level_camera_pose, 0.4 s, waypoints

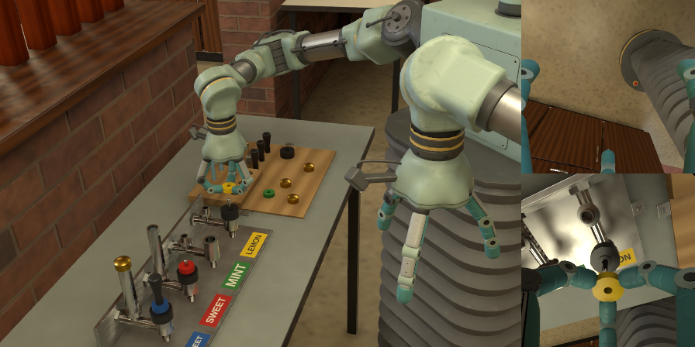R -115 713 1143, 0 100 0, 94 0 34, 24, tips 0 -20 132, 18 9 132, -18 10 132. L 178 496 621, 0 100 0, -50 0 87, 142, tips 0 82 147, 71 -41 147, -71 -41 147. Base. Camera 849, -3 51 86, 100 6 0
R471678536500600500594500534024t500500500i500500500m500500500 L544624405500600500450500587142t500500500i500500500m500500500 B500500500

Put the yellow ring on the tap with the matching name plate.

R470680535500600500594500533010t500503498i496498498m504498498 L545624405500600500450500587142
